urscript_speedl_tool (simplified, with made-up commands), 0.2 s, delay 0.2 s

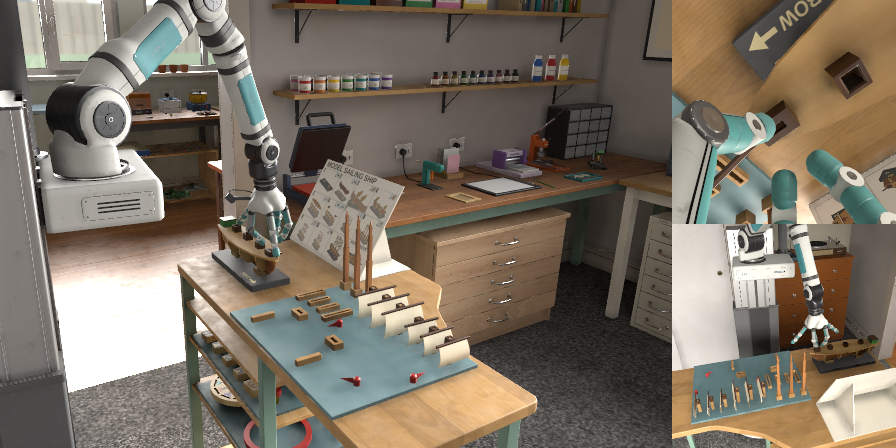R -170 555 1552, 5 99 13, 85 -11 52, 31, tips 0 -23 147, 113 -36 129, 14 19 147, -13 19 147, -112 -36 130. Base. Camera 703, 0 31 95, 100 -2 0

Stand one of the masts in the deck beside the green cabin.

speedl(in_tool([0.007, 0.010, -0.082, 0.00, 0.00, 0.00]), a=5)
rq_move(205)
set_thumb([0.000, 0.000, 0.000])
set_index([0.000, 0.000, 0.000])
set_middle([0.000, 0.000, 0.000])
set_ring([0.000, 0.000, 0.000])
set_little([0.000, 0.000, 0.000])
set_base([0.000, 0.000, 0.00])
